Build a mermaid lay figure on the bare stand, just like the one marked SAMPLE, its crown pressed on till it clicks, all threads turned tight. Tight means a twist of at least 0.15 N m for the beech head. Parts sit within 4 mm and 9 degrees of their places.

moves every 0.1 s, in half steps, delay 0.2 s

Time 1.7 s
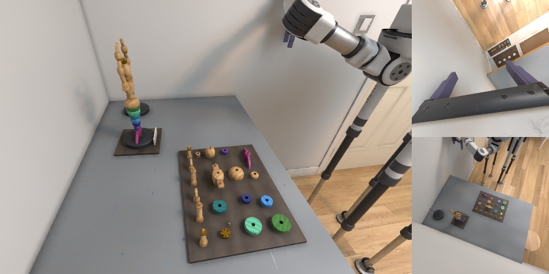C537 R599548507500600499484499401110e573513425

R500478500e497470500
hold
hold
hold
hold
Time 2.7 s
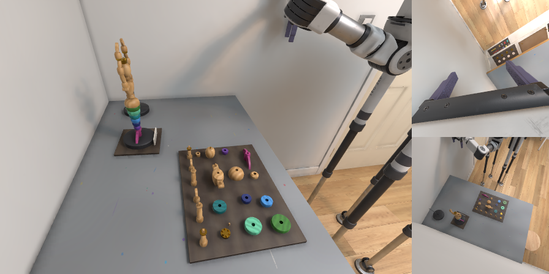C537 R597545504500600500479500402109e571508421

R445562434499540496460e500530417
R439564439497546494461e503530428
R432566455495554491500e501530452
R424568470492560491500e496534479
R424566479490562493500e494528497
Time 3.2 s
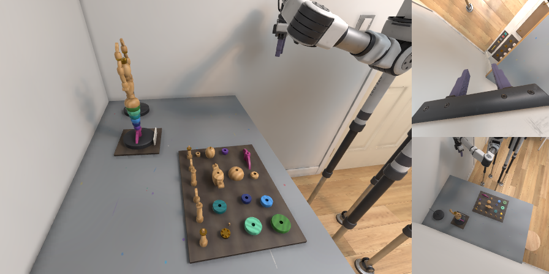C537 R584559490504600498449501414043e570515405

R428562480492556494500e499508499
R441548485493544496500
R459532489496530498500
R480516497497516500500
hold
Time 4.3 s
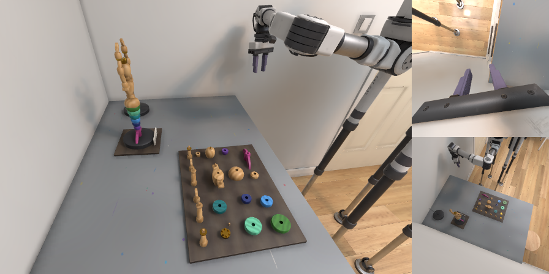C537 R565575484508599487413500451040e569522403

B518492525
B528488538
B536485550
B543482559
B548480567
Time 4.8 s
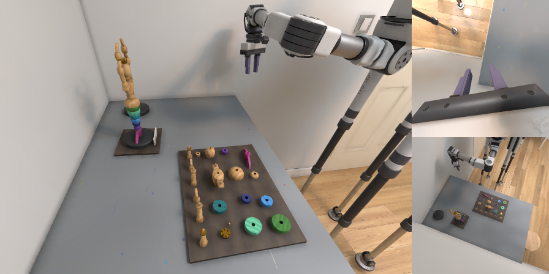C537 R549575474509599488419500442040e561522394

B552479572
B554478575
B554478575
R500500500 B552479572
B548481567
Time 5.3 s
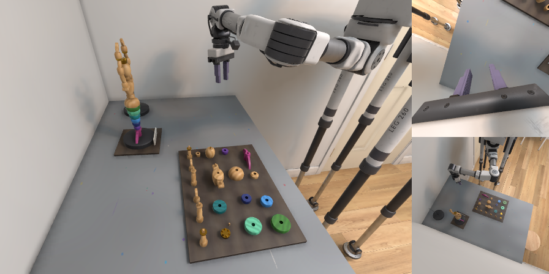C537 R512575442512599491437500423040e545522368

B543483560
B536485550
B527488539
B518492527
B509496513
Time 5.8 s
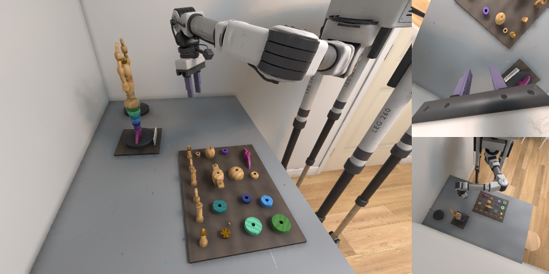C537 R490576413513599493453500412040e538522348

hold
hold
hold
hold
hold
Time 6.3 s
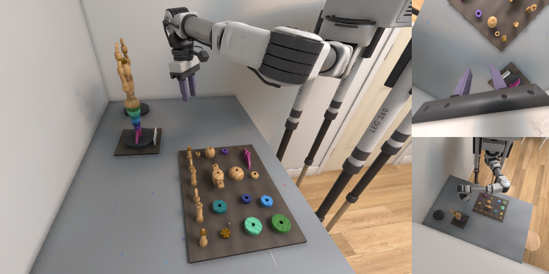C537 R488575407514599493456500410040e537522342

hold
hold
R501510510500484500500
R502520520500468500500
R505526531500452500500
R505528537501440499500
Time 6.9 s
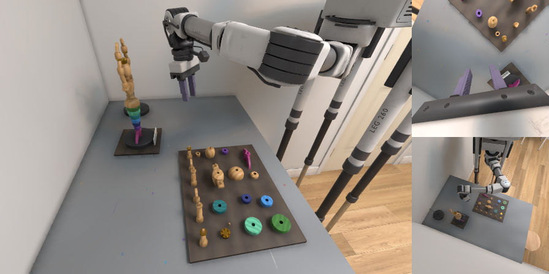C537 R488577409514599494463500407040e536522343

R506528538500432497500
R505526534500430497500
R505524534500430497500
R505524534503430497500
R505524534503432497500
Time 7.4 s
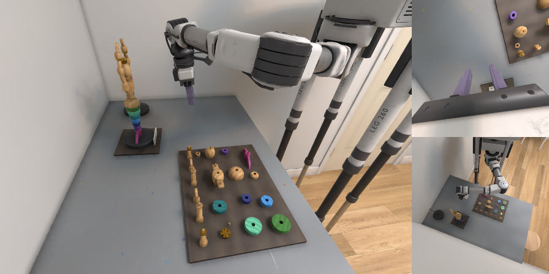C537 R489584418516599503519500402040e534524345

R505524531502432496500
R506524530504430496500
R505524528504430496500
R504524527507430496500
R502524526507432496500e509500492
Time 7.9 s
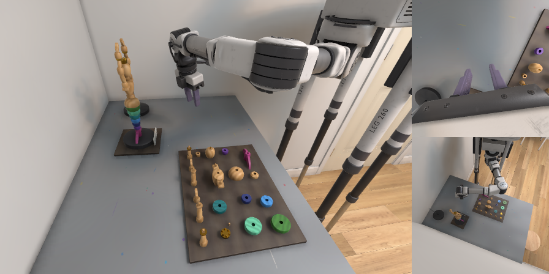C537 R490590425514598513569500428040e534526345

R501526524510432496500
R501526521511432497500
R498526518514432497500
R494528517517432500500
R486526514521434502500
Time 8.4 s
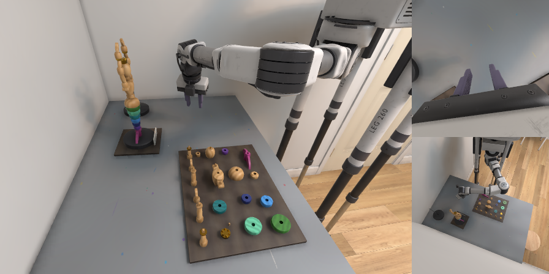C537 R491597432503596528599500488040e537528341

R474520511527436505500
R449504510532440511500
R425486514534442515500
R408466522529444516500
R399454530522446515500
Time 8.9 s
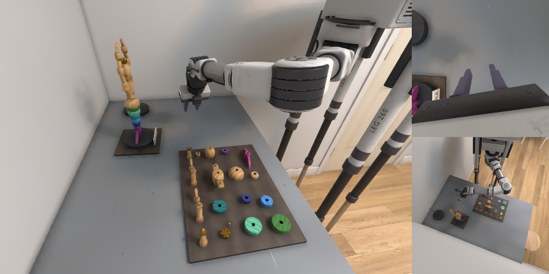C537 R485602435481588543591500540040e542533336

R399446536515444513500
R403442540508442511500
R406440543507440510500
R409442546504436510500
R411444546501434507500
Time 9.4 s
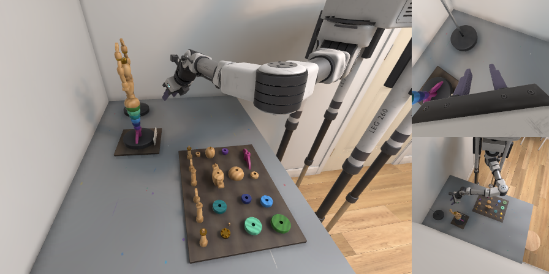C537 R457589444446575537556500583040e531536347

R416442548500432506500
R421442548498430504500
R427444548498428504500
R431446547497430503500
R438450545497434503500
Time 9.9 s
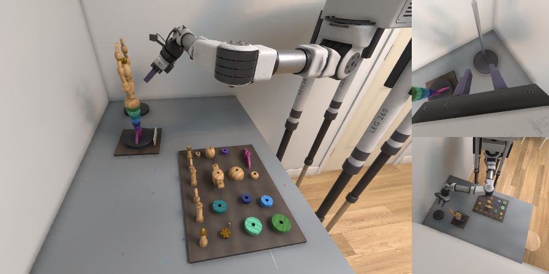C537 R435574456430572500499500600040e513531380

R455460537499446501500
R471470528499460501500
R484480515497476500500
R491488508497488500500
R497496503500494500500
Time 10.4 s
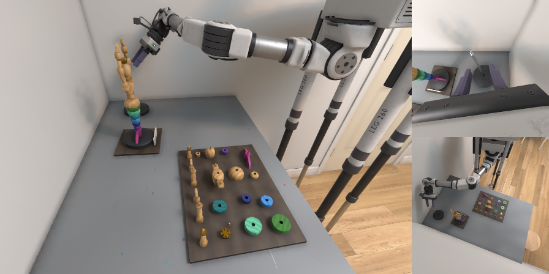C537 R422564466438571467453499588040e510527413

hold
hold
hold
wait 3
R495506480
R488514462
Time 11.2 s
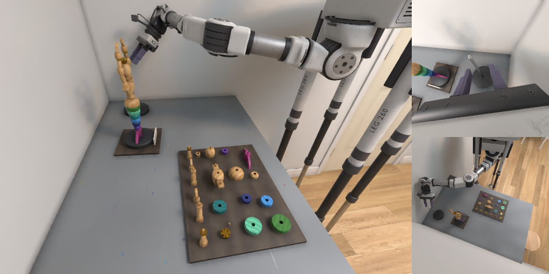C537 R421563467439571464449500586040e510527415

R478526460
R471534473
R469534482
R476528487
R486516491
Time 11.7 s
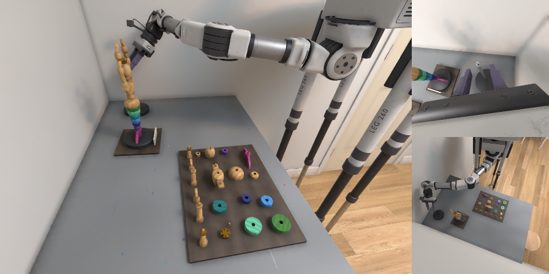C537 R416569459439571464449500586040e509530411

R494506497
hold
hold
R500500500500500500460
hold
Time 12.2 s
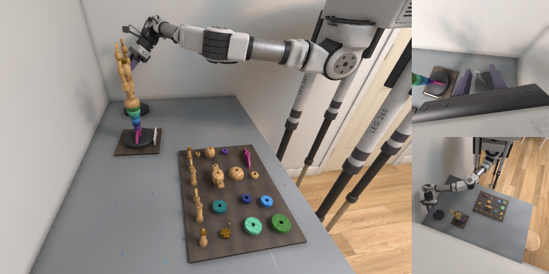C537 R414572458439571464449500586040e509532411

hold
hold
hold
hold
hold
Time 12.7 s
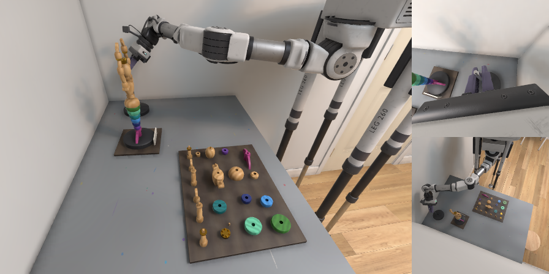C537 R414572458439571465450500586006e509532412

hold
R501498499
R501488499
R503478497
R506466497
R510456499
R527460499
R545468498
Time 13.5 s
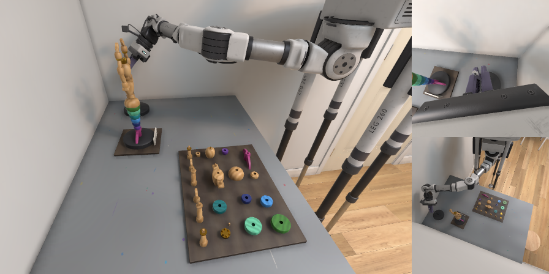C537 R414569457440571464449501586006e509530411

R552480494
R554484495
R554488495
R554488495
R555490494
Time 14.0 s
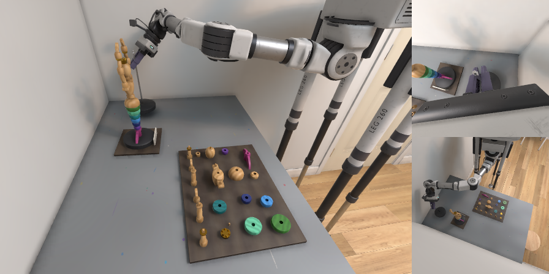C537 R425566456439571464450500586006e509527401

R554490495
R554490495
R555490494
R557490496
R554492495
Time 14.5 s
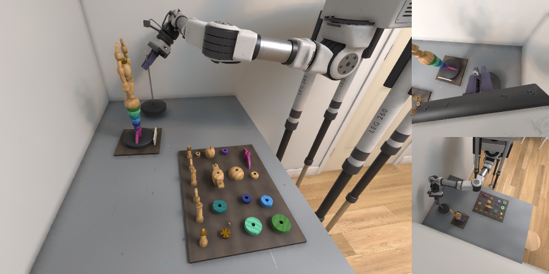C537 R439566455439571464450500586006e510526393

R544498497e505486485
R534506498e506474489
R521510499e503482497
R510512502e500498500
R504512502e499508501
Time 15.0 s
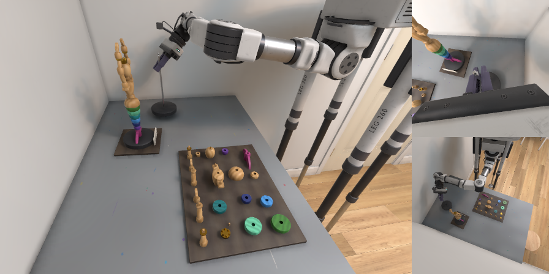C537 R449568454439571464449500586006e511524389

R503510500e500506497
R504502502e500502500
Re500498500
hold
hold
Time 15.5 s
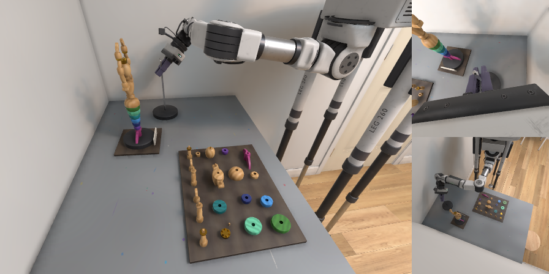C537 R450572454439570464449500586006e511525389

hold
R504492502
hold
hold
hold
R504490502500500500500
hold
hold
hold
R501498499500500500534
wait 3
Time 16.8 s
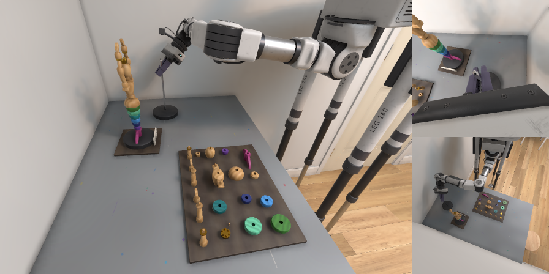C537 R450572454439571464450500586006e511525389

hold
hold
R504500502
R515488507
R527472516501504499500e506464503
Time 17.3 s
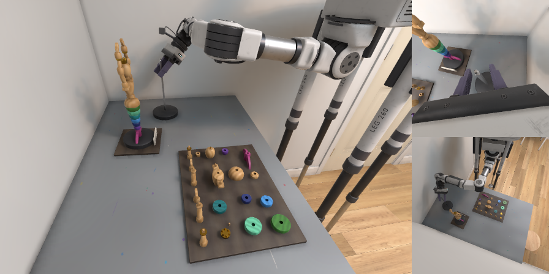C537 R450572454439570464449500586040e511525389

R536458523503518500500e511446492
R541454522500532500500e516452471
R535466511500548500500e523472437
R526480495500560500500
R522494476500566500500
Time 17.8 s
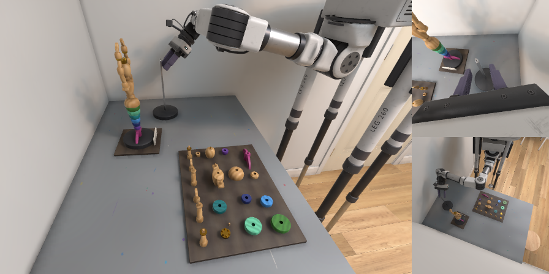C537 R458563458434571475464500593040e514515383

R521506461500568500500
R522520445500568500500
R524528430501568501500
R529536420503566500500
R533540416500562500500
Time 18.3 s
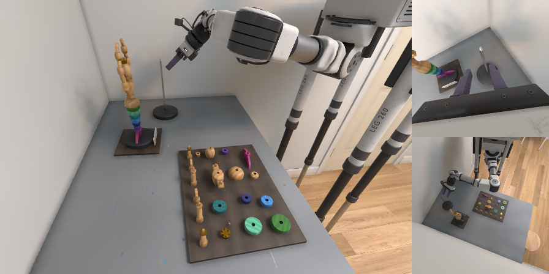C537 R465565449431571516523501597040e531520349

R540542415500556500500
R546542415500552500500
R553544416500548500500
R557544421500544500500
R562544424500540500500
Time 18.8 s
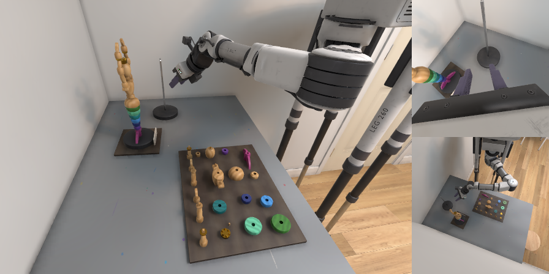C537 R474575429447571546566501575040e555527328

R568542424500536500500
R572542425500534497500
R575542428500532497500
R578542431499530499500
R579542432499528499500
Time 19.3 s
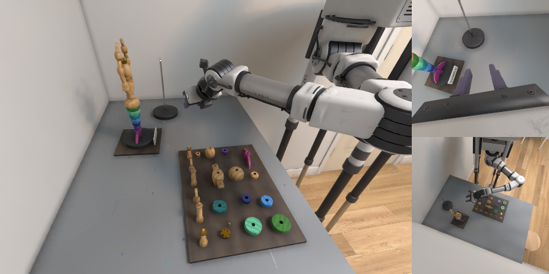C537 R493586407467570563589500546040e587544317

R582542432499526499500
R581542431499524499500
R582542432497524497500
R582542432497522497500
R582542432499520496500
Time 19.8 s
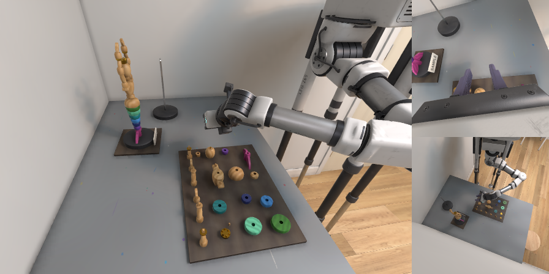C537 R514596390482570569597501524040e610554318

R581540434500520497500
R572536442499518499500
R559532452499514499500
R539522468497510497500
R522512482
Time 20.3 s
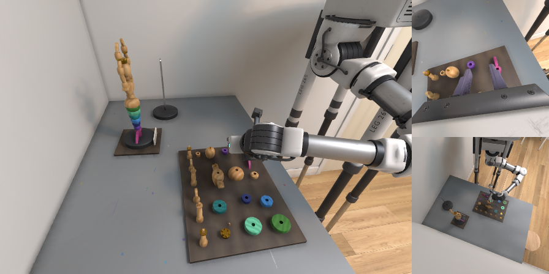C537 R534606374493570571600501508040e627556322

R510506493
hold
hold
hold
hold
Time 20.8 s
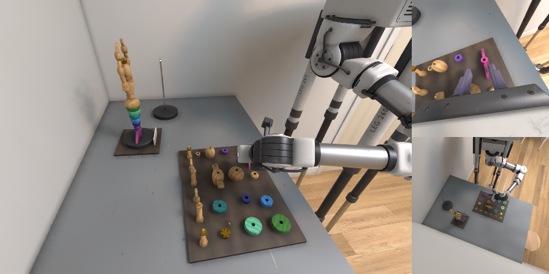C537 R538608370496571570600500505040e629556323

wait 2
R510506513500500500494
R518514524
R515524533500498500500
R505530534
R498530530
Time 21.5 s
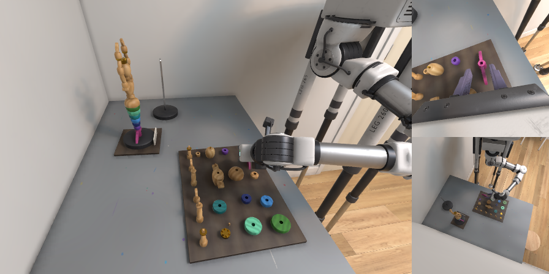C537 R540611375496571570600500505034e631558324

R498524524
R500514514
hold
hold
hold
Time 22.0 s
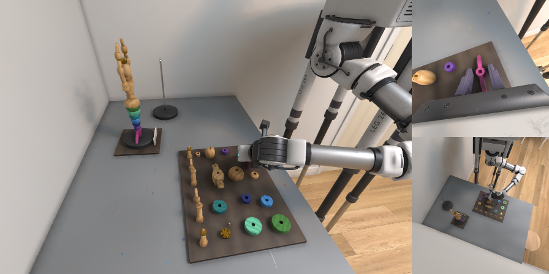C537 R540616380496571570600500506034e630560324

R500500500500500500480
hold
hold
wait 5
R501488499
R501470499
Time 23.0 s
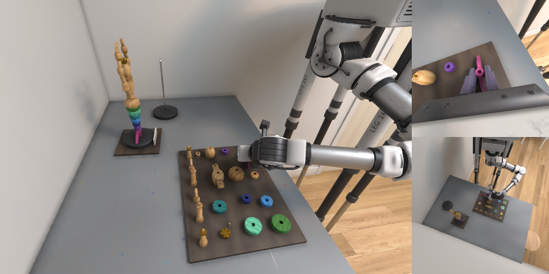C537 R540616380496571570600500506021e630560324

R490462507
R473468521501496499500
R451472536501492499500
R431470549501490501500e434508483
R418464559501490501500e413506481
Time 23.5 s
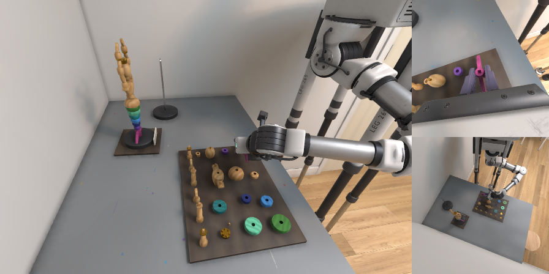C537 R535608384495571570600499508021e625558322

R415458565501490501500e403498482
R418454565500490500500
R421452565500490500500
R424448565501490501500
R427442565501490501500
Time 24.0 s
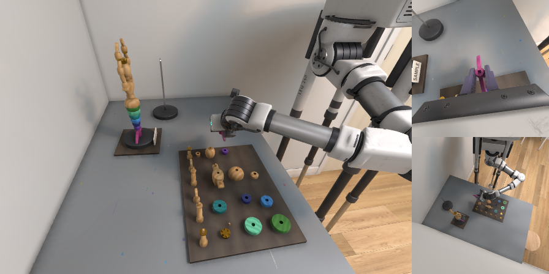C537 R513597400489571570599499516021e599556318

R431436564501488501500
R434432561500488500500
R438426560500488500500
R442422561501488501500
R449420560501486501500
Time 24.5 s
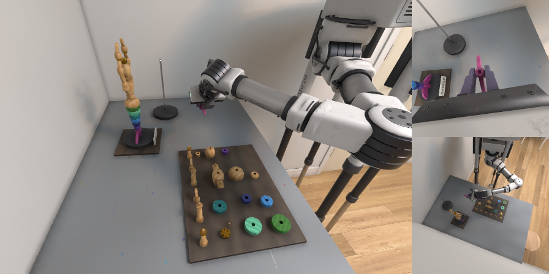C537 R495580416482571568597499526021e574545319

R454416558501486501500
R456414558501486501500
R456414558500486500500
R456418561500486500500
R451424567501484501500
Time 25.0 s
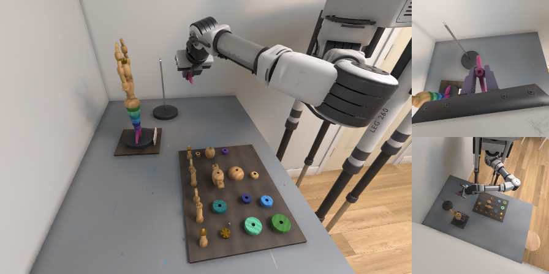C537 R482559432473571565593500538021e557527327

R441444568501484501500
R434470567500486500500
R438494554500490500500
R454504536501494501500
R474508516501496501500
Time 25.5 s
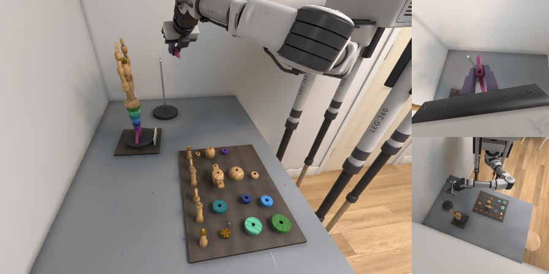C537 R467546449466571562587500549021e541513341

R491504505
hold
hold
hold
hold
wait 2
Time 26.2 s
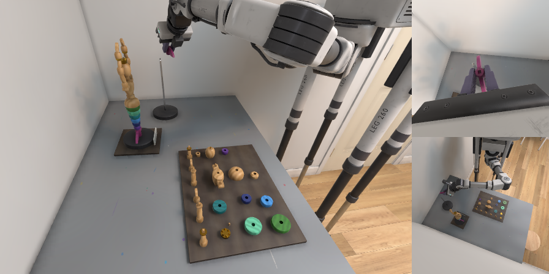C537 R464547451464570561586500550021e538513344

R486500508
R473500518
R461500526
R456500529
R464504523
R478512515
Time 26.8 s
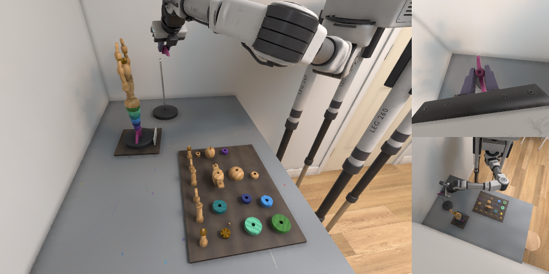C537 R456547456465570562587500550021e532514350

R491520505
R497524500
R500526500
R500526500
R500526500
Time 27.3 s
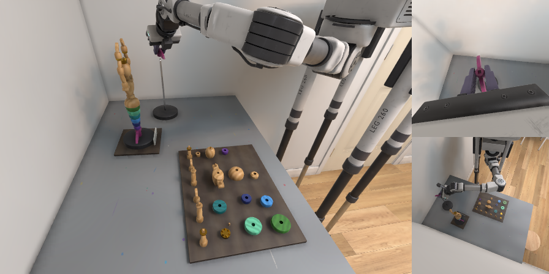C537 R453552458464570562586500550021e530516352

R500524500
R501516501
hold
hold
R501500499499500499500
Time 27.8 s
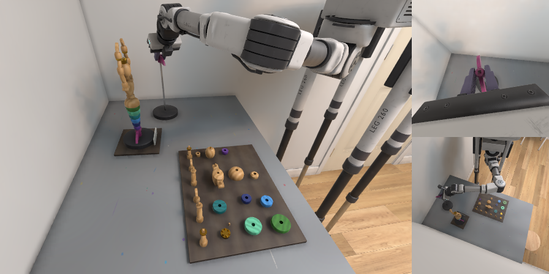C537 R453557458464570562586500550021e530518351

hold
hold
R501524499
R500548500
R501568501
R501574501
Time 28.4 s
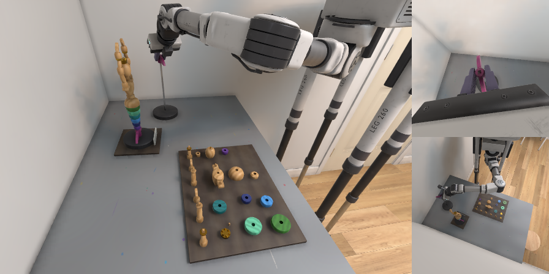C537 R453560458464571561586500550021e529520351

R501574501
R501574501
R501576501
R501576501
R501576501
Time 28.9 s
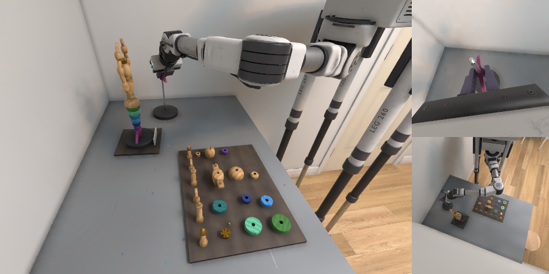C537 R453579458464571561586500551021e528529351

R503576500
R503576500
R501576501
R503574503
R503568503
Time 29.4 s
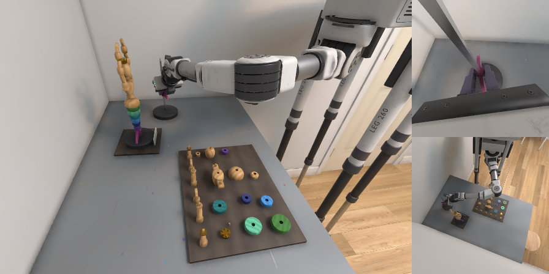C537 R453598458464570561586500551021e526539352

R503554503
R504540502
R504522502
hold
hold
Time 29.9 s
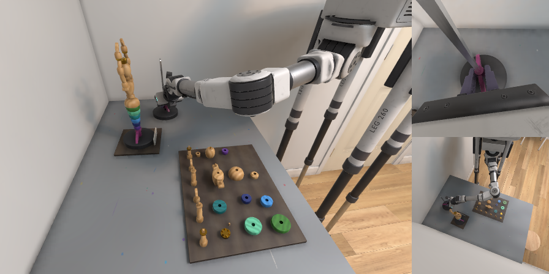C537 R453612458464570561586500551021e526545354

R503502503
R500500500500500500500
hold
hold
hold
R500500500
hold
hold
hold
R500500500500500500516
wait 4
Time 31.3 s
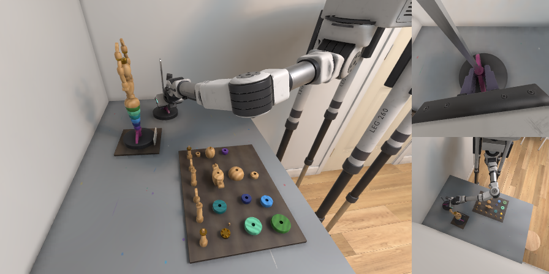C537 R453613458464570561586501551024e526546354

hold
hold
R506490492
R515474478
R526454458
R537440440499498499500
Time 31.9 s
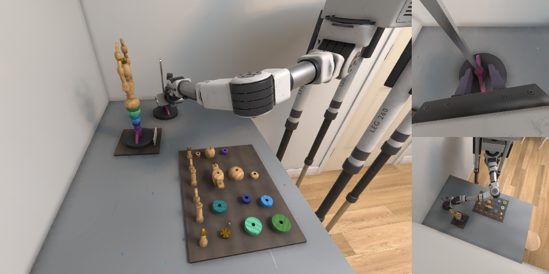C537 R454610456464570561586500551037e527544351

R547442425499496499500
R554452415500496500500
R561464411501496499500
R566472409501496499500
R567478408500496500500
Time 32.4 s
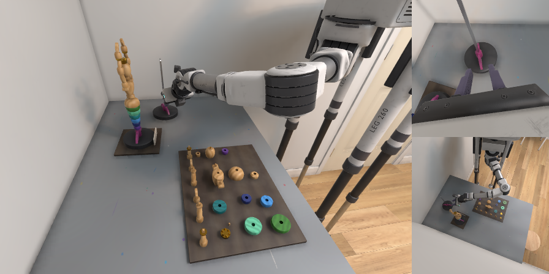C537 R467597436462571560584500554037e545534334

R568482409500496500500
R570484411500496500500
R571488410500496500500
R574492410500496500500
R575496411500496500500
